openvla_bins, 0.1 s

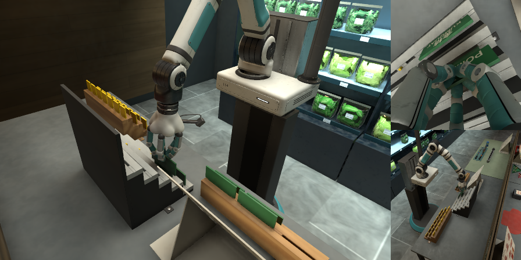R -94 75 779, -11 87 48, -74 26 -63, 14, tips 0 -11 145, 10 -3 147, 9 14 147, -8 14 147, -9 -2 149. Base. Camera 627, 3 -84 -55

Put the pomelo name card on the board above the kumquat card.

128 130 129 129 129 129 0 128 128 128 128 128 128 128 128 128 128 128 128 128 128 128 128 128 128
